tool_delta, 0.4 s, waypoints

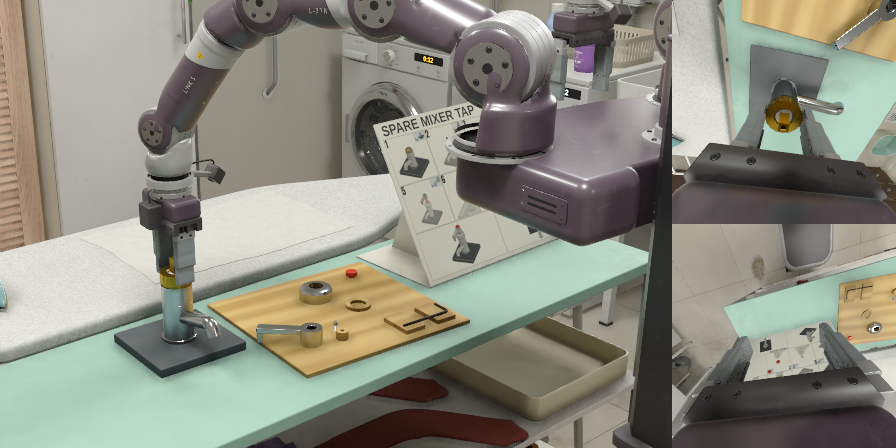R 394 402 1692, 0 100 0, -81 0 -58, 94. L -243 632 1478, 0 100 1, 61 0 -79, 48. Base. Camera 1621, 0 35 94, 100 0 0

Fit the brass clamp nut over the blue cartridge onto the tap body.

R500500500500500500500 L500501503500501602490 B500500500
